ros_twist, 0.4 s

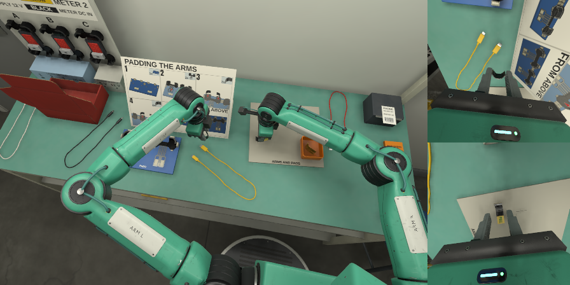R 605 183 60, -1 0 -100, 99 11 -1, 34. L 534 397 129, -1 -18 -98, 100 -6 0, 28. Base. Camera 145 271 996, 38 9 -92, 20 -98 -1

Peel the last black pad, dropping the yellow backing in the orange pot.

right_twist: {linear: {x: 0.000, y: 0.000, z: 0.000}, angular: {x: 0.00, y: 0.00, z: 0.00}}
right_gripper: {position: 0.034}
left_twist: {linear: {x: -0.016, y: 0.122, z: -0.008}, angular: {x: 0.15, y: 0.11, z: 0.74}}
left_gripper: {position: 0.027}
cmd_vel: {linear: {x: 0.000, y: 0.000}, angular: {z: 0.000}}
